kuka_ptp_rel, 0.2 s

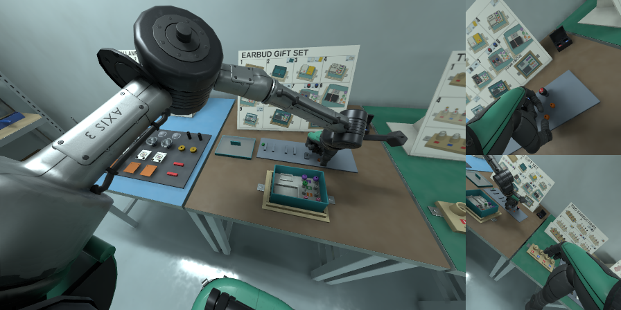R joints 92 135 -57 132 120 -68 -10, 302 -422 235, 0 0 -100, 98 21 0, 96, tips 15 -12 123, 21 106 124, 4 106 125, -13 107 122, -28 104 102. L joints 119 -3 -124 77 75 -58 96, 590 -85 17, -1 0 -100, -99 -12 1, 6, tips 18 -31 106, 18 -62 107, 6 -44 74, -10 -40 66, -21 -39 59. Torso joints 179. Base. Camera 171 32 423, 62 30 -72, 36 -93 -8

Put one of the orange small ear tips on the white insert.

R: PTP_REL {A1 0.02, A2 0.08, A3 -0.24, A4 0.06, A5 -0.07, A6 0.11, A7 -0.11}
L: PTP_REL {A1 -3.26, A2 0.69, A3 2.04, A4 -0.78, A5 -3.44, A6 -1.64, A7 0.13}
L: GRIP(6.0)
